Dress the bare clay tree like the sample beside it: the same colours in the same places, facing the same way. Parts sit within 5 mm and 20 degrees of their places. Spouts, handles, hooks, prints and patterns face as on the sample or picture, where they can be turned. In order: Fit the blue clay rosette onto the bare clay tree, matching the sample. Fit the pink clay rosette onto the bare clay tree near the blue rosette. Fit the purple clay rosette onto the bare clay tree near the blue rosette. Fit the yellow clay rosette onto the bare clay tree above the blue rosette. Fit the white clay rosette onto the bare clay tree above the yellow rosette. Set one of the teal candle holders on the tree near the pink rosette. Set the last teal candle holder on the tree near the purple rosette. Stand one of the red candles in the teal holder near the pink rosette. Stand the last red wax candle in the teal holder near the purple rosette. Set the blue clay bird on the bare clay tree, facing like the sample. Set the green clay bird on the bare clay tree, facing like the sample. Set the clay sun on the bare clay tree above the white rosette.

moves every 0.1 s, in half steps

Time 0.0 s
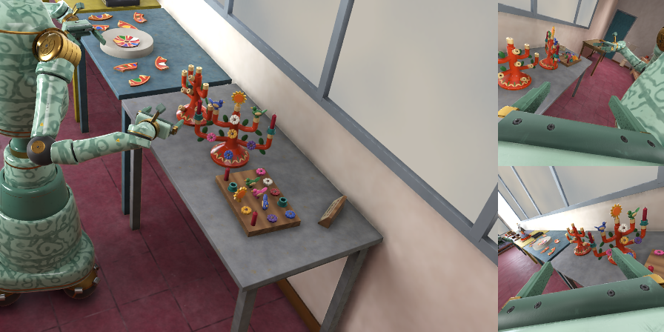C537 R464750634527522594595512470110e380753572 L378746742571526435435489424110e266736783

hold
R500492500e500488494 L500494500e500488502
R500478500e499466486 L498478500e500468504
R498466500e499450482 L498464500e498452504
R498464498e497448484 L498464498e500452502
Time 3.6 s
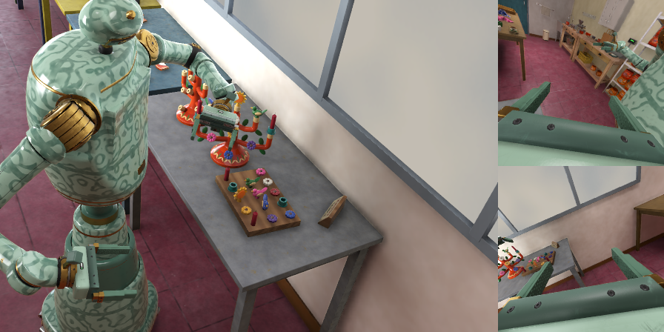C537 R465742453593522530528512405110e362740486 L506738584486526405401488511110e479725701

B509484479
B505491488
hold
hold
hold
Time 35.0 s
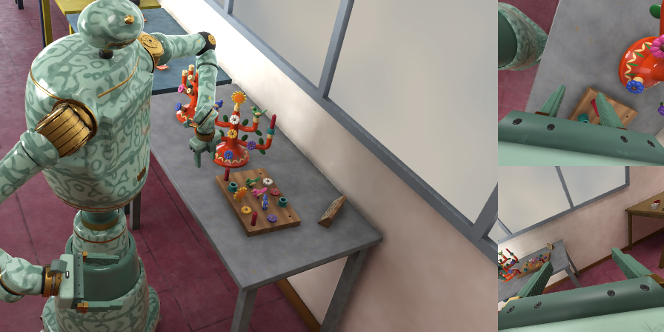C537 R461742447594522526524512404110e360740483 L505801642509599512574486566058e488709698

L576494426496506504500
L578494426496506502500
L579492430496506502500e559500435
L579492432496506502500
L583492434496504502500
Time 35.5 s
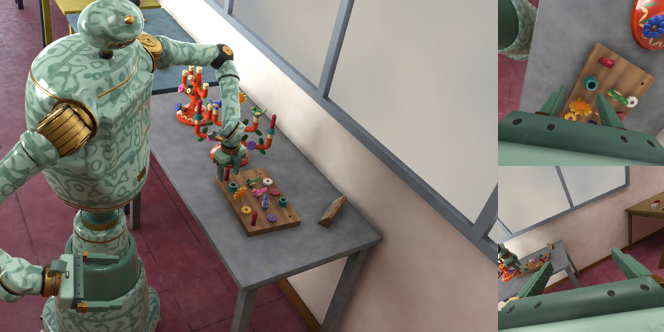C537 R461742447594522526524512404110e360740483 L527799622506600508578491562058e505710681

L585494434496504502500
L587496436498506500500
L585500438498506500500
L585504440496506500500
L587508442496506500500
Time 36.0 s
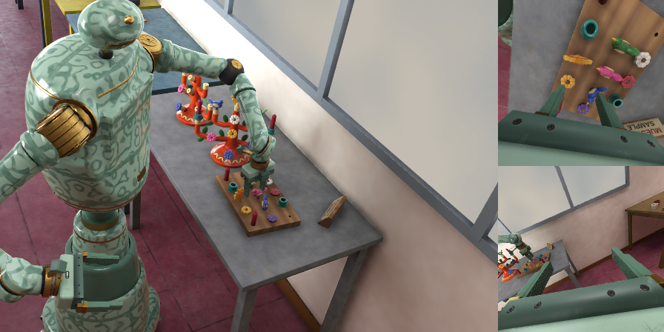C537 R461742447594522526524512404110e360740483 L551799604504600505581494558058e515713660

L587518446496506502500
L582532450494506502500
L558548463494506502500
L533552478496506502500
L516534493
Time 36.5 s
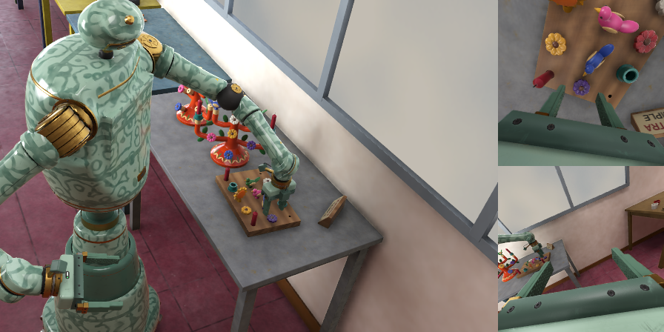C537 R461742447594522526524512404110e360740483 L567809594499600500584500554058e516723636

hold
L500504504500500498500
hold
L500502502
L502514500
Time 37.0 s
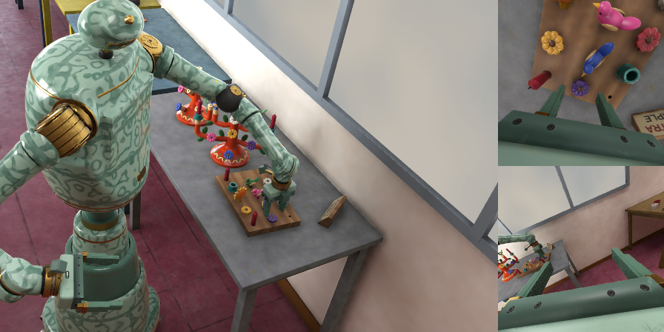C537 R461742447594522526524512404110e360740483 L568811594500600500584500554058e516724634

L502526496500498500500
L502530496
L502528498
L500518500
L500510502500500500475
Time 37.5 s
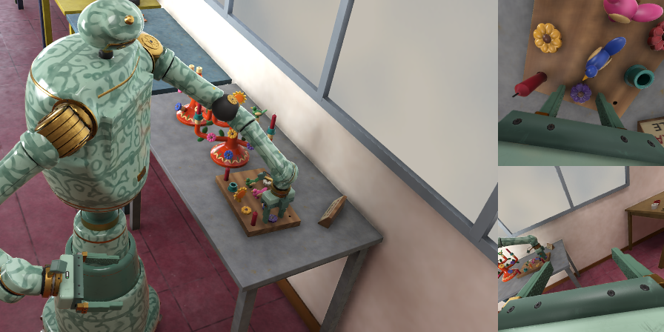C537 R461742447594522526524512404110e360740483 L568817594500600500584500555058e513729627

L500502500
hold
L500496502
hold
L500498500500500500496
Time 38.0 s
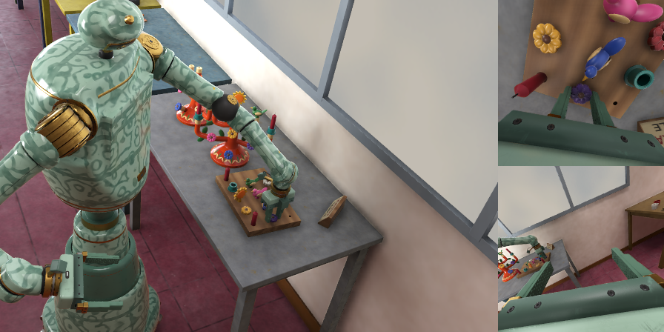C537 R461742447594522526524512404110e360740483 L568817594500600500584500555036e513729627

hold
hold
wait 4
L498498500
hold
hold
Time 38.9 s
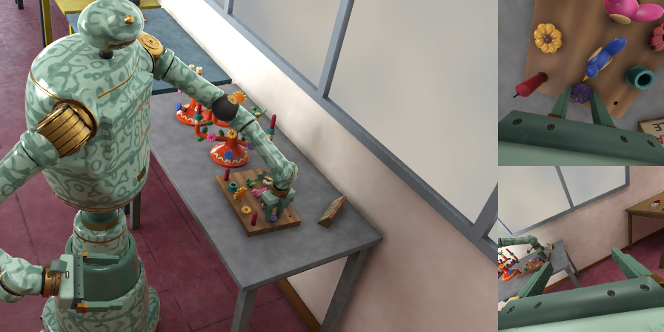C537 R461742447594522526524512404110e360740483 L568817593500600500584500555036e513729627

hold
L500472500
L498440502e523458551
L489420515504502496500
L473414529506506494500
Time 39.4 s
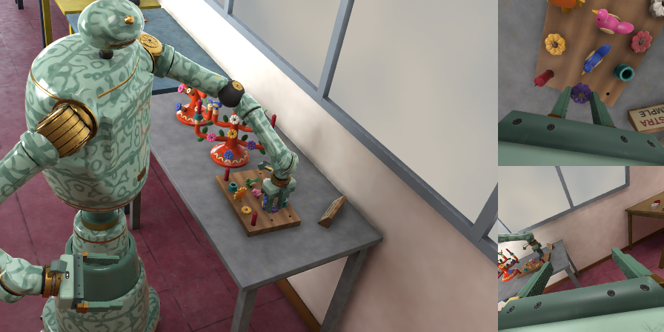C537 R461742447594522526524512404110e360740483 L566804595503600502584496554036e517721638

L452426548506510492500
L435446561504510494500
L425464570502510494500
L421478570500510494500
L419490570500510496500
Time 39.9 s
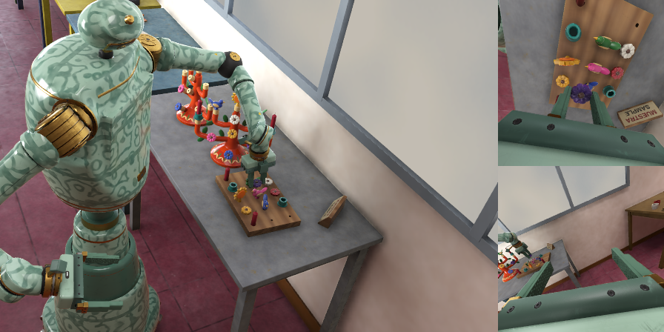C537 R461742447594522526524512404110e360740483 L548792612512599503589488545036e513710667

L417496570500510496500
L417500572498510494500
L419502570498510494500
L419506570498510494500
L421508570498510494500
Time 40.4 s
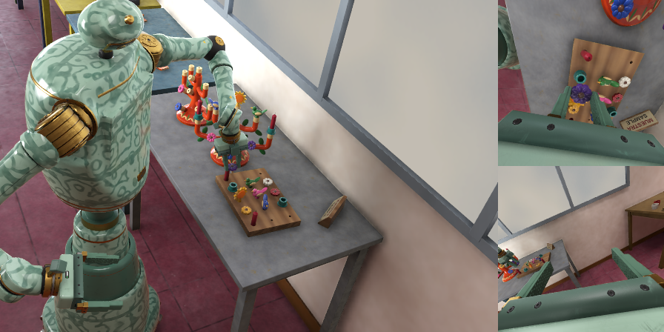C537 R461742447594522526524512404110e360740483 L526793631518598500592483537036e497708690

L419510570498510494500
L421510570498508494500
L423510570500508494500
L423510570500508494500
L425510572500508492500
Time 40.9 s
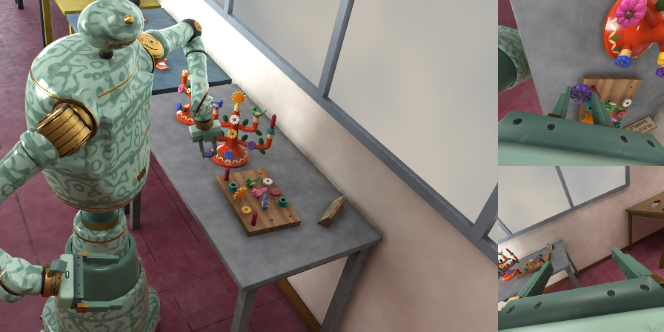C537 R461742447594522526524512404110e360740483 L504796650525597497593477529036e474702707

L428510574502508492500
L430510578502508490500
L432508577504508490500e413456522
L434506581505508488500e420456512
L438506583507506486500e444454505
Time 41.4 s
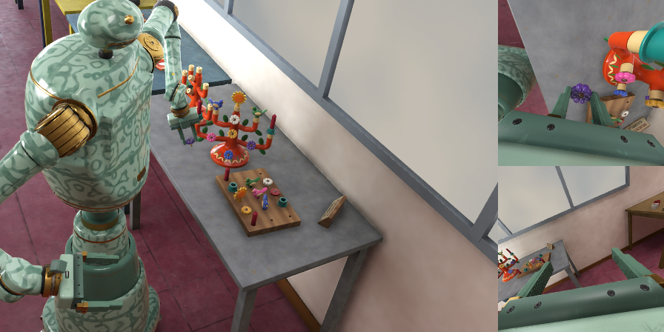C537 R461742447594522526524512404110e360740483 L485798672534594498592467521036e451690713

L440504587509506486500e462454500
L444500591511506485500e470464495
L451498595515504483500e476470497
L459494596519504479500e488480499
L473488599523502477500e504494498
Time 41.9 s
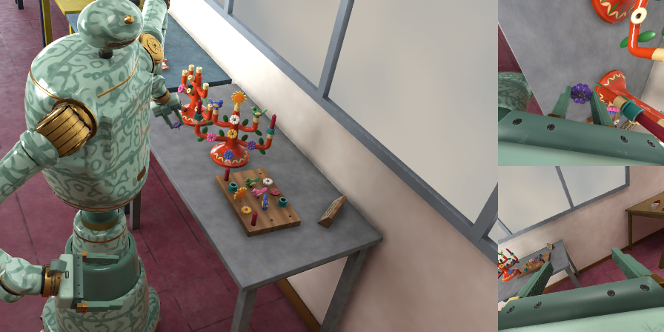C537 R461742447594522526524512404110e360740483 L470798698549587510586450511036e443681712

L485484599525500475500e518504499
L499480592527498475500e526512501
L514480585527498475500e530518503
L528484579529496475500e534528502
L542490572529496475500e536540500
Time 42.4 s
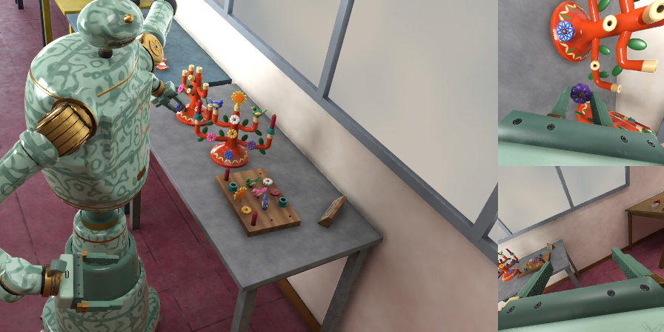C537 R461742447594522526524512404110e360740483 L473793721567568530572431497036e450684712

L551500558523498479500e540544498
L552510543517498483500e542544496
L533510522511498489500
L512504505
hold
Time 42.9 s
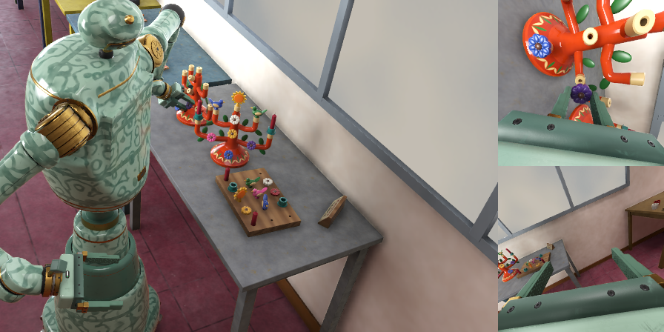C537 R461742447594522526524512404110e360740483 L481795729573557538564424490036e457693712

hold
hold
hold
hold
L502502500
